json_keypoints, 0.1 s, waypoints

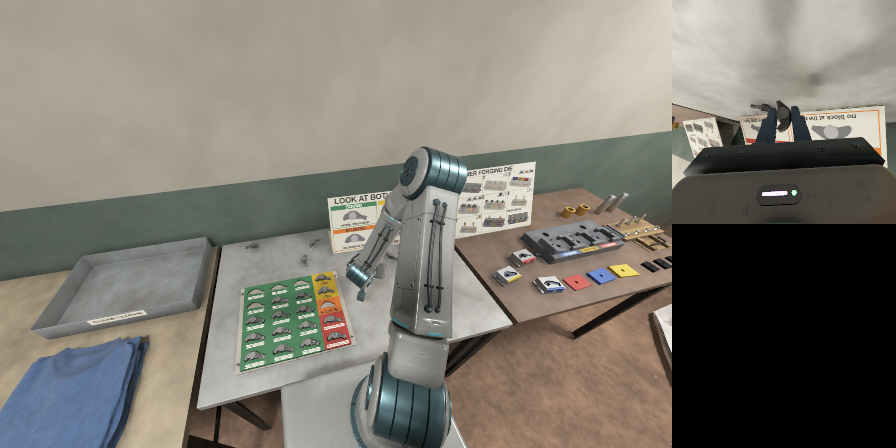R 500 -139 57, 54 -46 -70, 51 85 -16, 20. Base. Camera 4 130 788, 71 -18 -68, -24 -97 0
{"arm": {"points": [434.5, -84.2, 141.7, 489.6, -156.0, 60.5, 509.9, -122.1, 54.1]}, "base": [0.0, 0.0, 0.000]}

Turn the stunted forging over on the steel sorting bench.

{"arm": {"points": [435.5, -69.6, 113.0, 505.1, -140.2, 42.7, 526.4, -108.3, 42.2]}, "base": [1.0, 0.0, 0.000]}
